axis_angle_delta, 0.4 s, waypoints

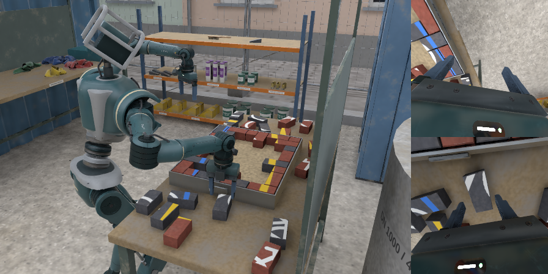R 218 -504 87, -1 1 -100, 62 -79 -1, 68. L 472 112 254, 0 0 -100, 0 100 0, 110. Base. Camera -469 -1368 811, 53 74 -41, 81 -58 0

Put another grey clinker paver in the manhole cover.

right position: 0.2 0.2 -3.4; rotation: -0.01 0.02 1.00 2.3
left position: 0.0 0.0 0.0
base: 0.0 0.0 0.0
